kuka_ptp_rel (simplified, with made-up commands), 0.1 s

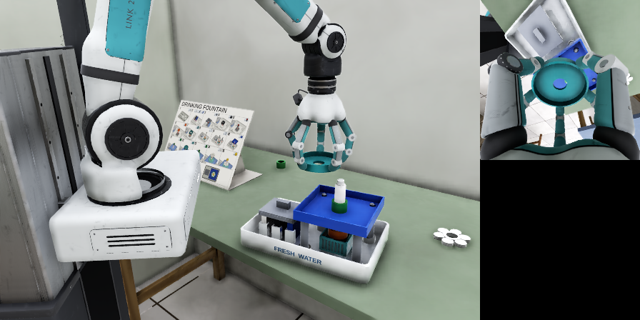R joints -25 7 122 1 51 58, 440 179 226, 0 1 -100, 83 -56 -1, 89, tips 0 -53 146, 50 -16 146, 31 43 146, -31 43 146, -51 -16 146. Torso joints 689. Base. Camera 256 -591 506, 0 94 -34, 100 -2 -4

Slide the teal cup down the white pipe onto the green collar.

PTP_REL {A1 1.60, A2 1.53, A3 -1.39, A4 0.00, A5 -0.13, A6 -1.61}
GRIP(74.1)
